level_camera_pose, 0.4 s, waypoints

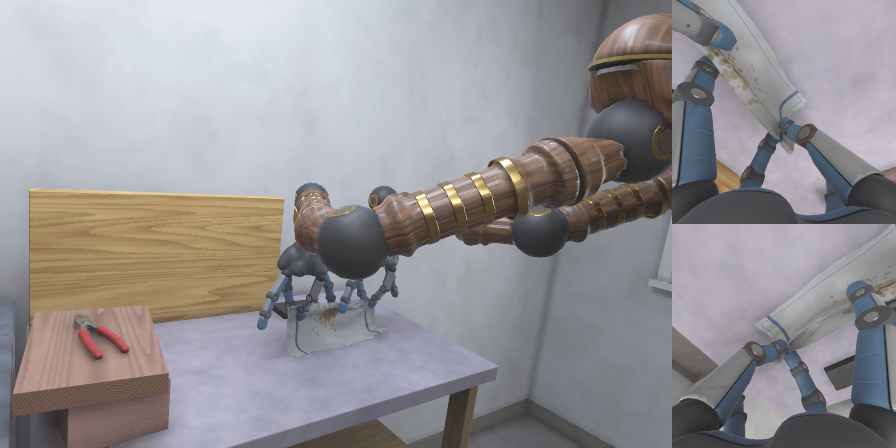R 140 406 1211, -1 100 0, -74 -1 67, 0, tips 0 -6 180, 116 0 177, 0 12 179, -124 0 174. L -45 406 1059, 0 100 1, 74 1 -67, 0, tips 0 2 180, 117 0 177, 0 -16 179, -116 0 177. Camera 1385, 2 16 99, 99 -11 0
R535601553499600500426499567000t500500500i500500500m500500500r500500500 L489602515500600501574501433000t500500500i500500500m500500500r500500500

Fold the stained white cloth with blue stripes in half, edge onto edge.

R546589541500600500426500567000t500532475m500455464r495500497 L499589503500600500574500433000t500468476m500544465
